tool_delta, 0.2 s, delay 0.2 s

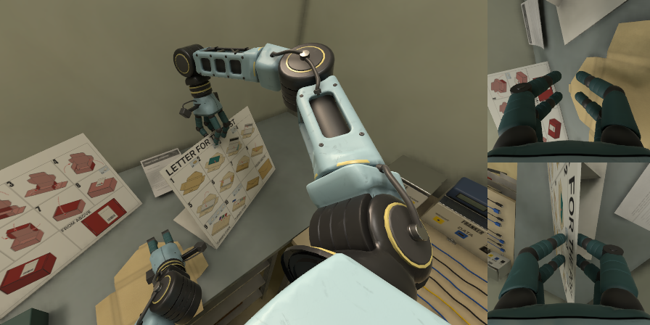R -87 358 514, 21 97 -14, -82 25 52, 9, tips 19 -12 131, 19 14 131, -19 14 131, -19 -14 131. L -221 541 243, -46 58 68, 32 82 -48, 20, tips 19 18 131, 19 -18 131, -19 -18 131, -19 18 131. Base. Head -49 42. Camera 1410, 0 68 74, 100 0 0

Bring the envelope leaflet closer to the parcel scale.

R500456492486500500493t500507500i500500500m500500500r500506500 L500500500500500500501t500500500i500499500m500500500r500500500 B500500500
